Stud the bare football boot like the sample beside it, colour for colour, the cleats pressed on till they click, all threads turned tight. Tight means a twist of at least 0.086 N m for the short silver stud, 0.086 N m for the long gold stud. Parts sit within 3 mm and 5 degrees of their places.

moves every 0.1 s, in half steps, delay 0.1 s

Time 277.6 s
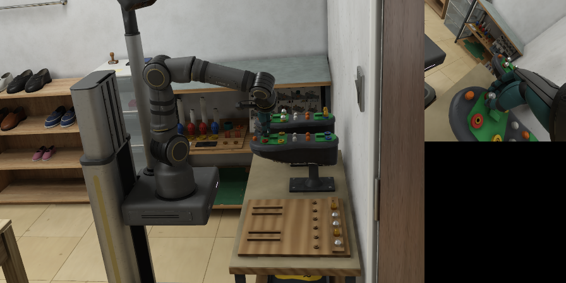C523 R527652626500600500523500597012t512526605i521550605m506551606e447592615

R499500497500564500500i498491497
R501500498500566500500t503515495m500493497
R501500498500566500500t505516495i498491497m500491496
R501500498500566500500t506518494i497490497m500490496
R501500498500566500500t507520492i497490496m499489495
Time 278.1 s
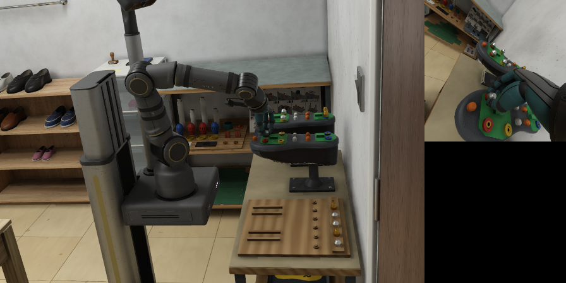C523 R526652626500600500563500578009t509527604i521547605m505551605e435594610

R504500498500568500500
R504502498500564500500t509520493m499488495
R505502496500546500500m500487494
R503500495500524500500
hold
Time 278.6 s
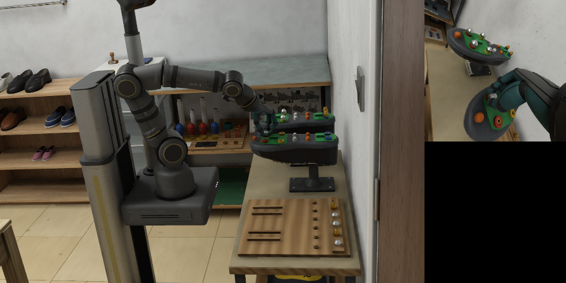C523 R526652627500600500592500539008t510528604i520545604m504552605e426596615

hold
hold
hold
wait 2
Rt508519492i498493497m500486493
hold
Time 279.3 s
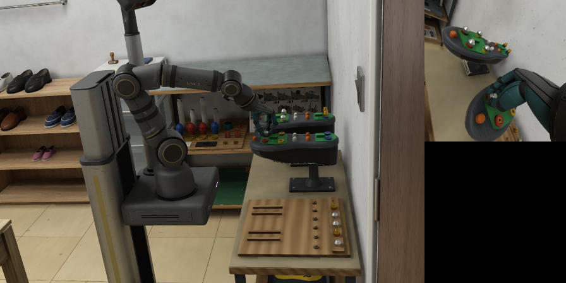C523 R526652627500600500593500537008t511528604i520545604m505552605e425596615

hold
hold
Rt498515494m498486493
Rt495512496m498485493
hold
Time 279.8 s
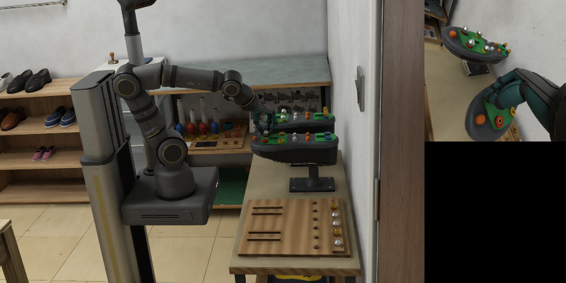C523 R526652627500600500593500537001t520533602i520544604m505551605e425596615

Rt494512496
hold
Rt493513495m501485493
hold
hold
Rt492513494i499494498m502484492
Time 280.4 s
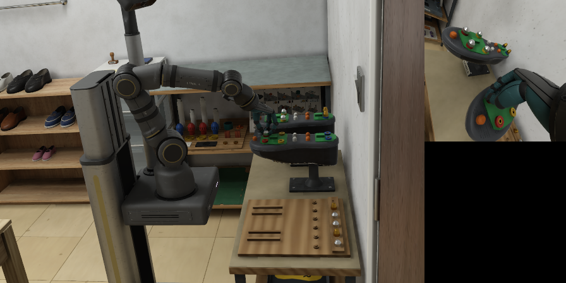C523 R526652627500600500593500537001t519533603i519543604m502551605e425596615

hold
Rt491513494
R504500491
Rt489513494i498495498m504484491
hold
hold
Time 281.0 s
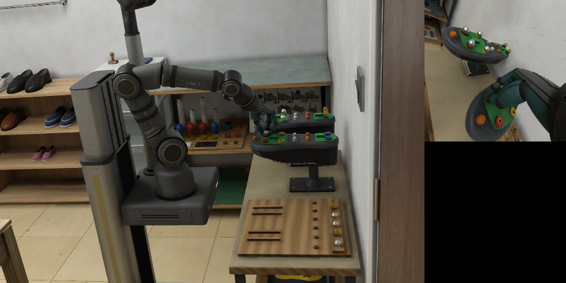C523 R526652627500600500593500537001t519533603i520543604m504550605e426596615

Rt488514493m499488494
Ri499496499m496489495
Rt489515493i499497499m496487494
hold
Rm498485493
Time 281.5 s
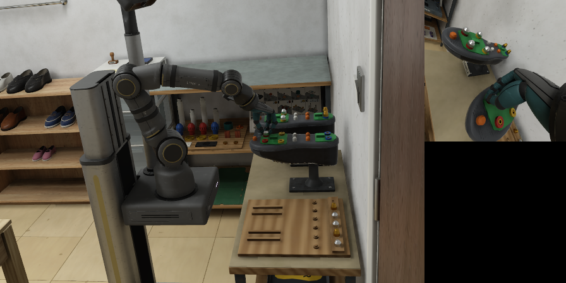C523 R526652627500600500593499537001t517533603i519543605m507551605e425596615

hold
hold
hold
hold
hold
hold
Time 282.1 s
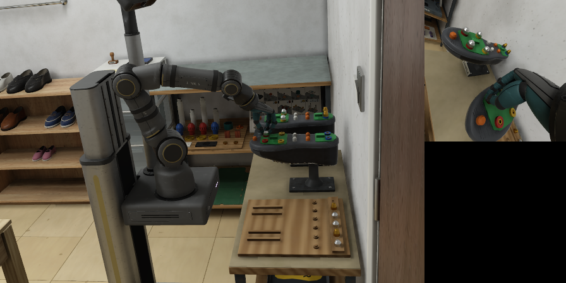C523 R526652627501600500593499537001t517532603i519543605m508550605e425596615

Ri500498499m497487493
hold
hold
hold
Ri500499500m497485493
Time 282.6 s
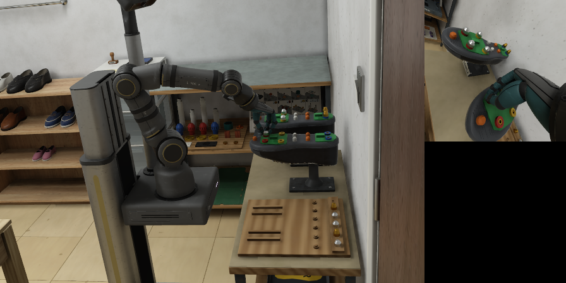C523 R526652627500600500593500537002t517532603i520543604m508551605e425596615

R502500497500500500500
hold
Rt489514494i497492496m497486494
hold
hold
